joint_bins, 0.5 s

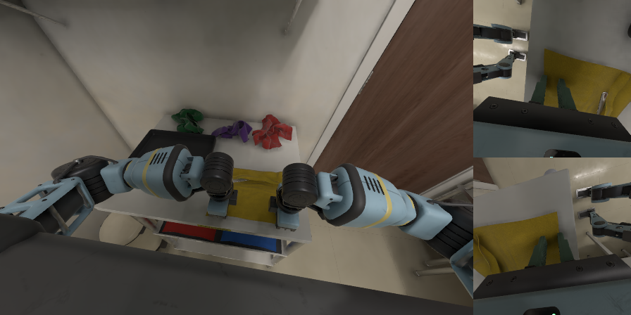R joints 85 31 -82 121 65 -96 -3, 368 -95 16, 0 0 -100, -100 2 0, 22. L joints 84 29 -80 119 65 -98 -4, 373 84 17, 0 0 -100, 100 -1 0, 22. Torso joints 431. Base. Head 8 50. Camera 177 11 517, 64 9 -76, 15 -99 0

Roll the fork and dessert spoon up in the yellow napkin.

127 128 127 127 126 129 127 51 127 128 127 127 126 130 127 51 128 128 128 128 128 128
